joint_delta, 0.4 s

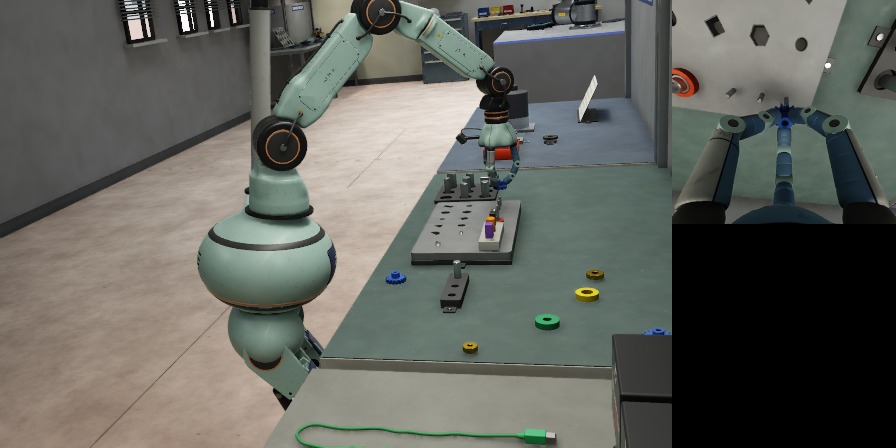R joints -8 31 92 -2 50 -41, 518 77 78, -1 -1 -100, 64 77 -1, 13, tips 0 -13 146, 12 7 146, -14 8 146. Torso joints 282. Base. Camera 30 -1770 572, 3 96 -29, 99 -7 -11

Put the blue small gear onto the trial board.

R500510504503484499487t500510495i487494493m515493492
